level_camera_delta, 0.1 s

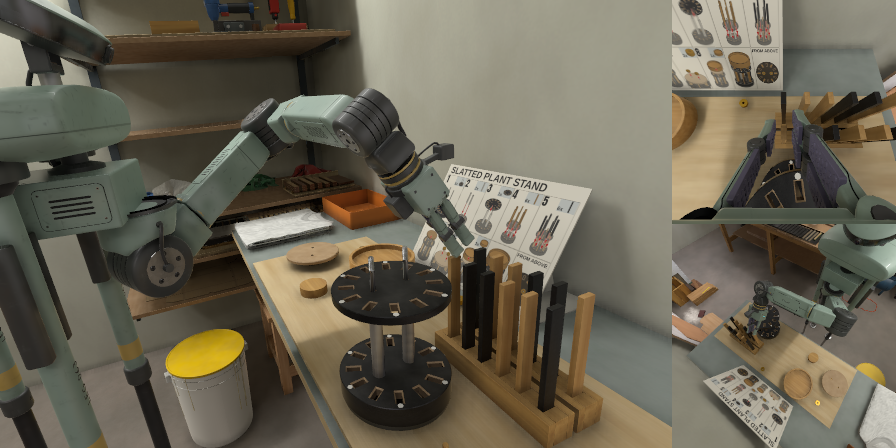R 171 232 586, 55 81 22, 37 0 -93, 21. Base. Camera 1272, -3 31 95, 100 9 0

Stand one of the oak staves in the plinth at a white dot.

R500510500499499501500
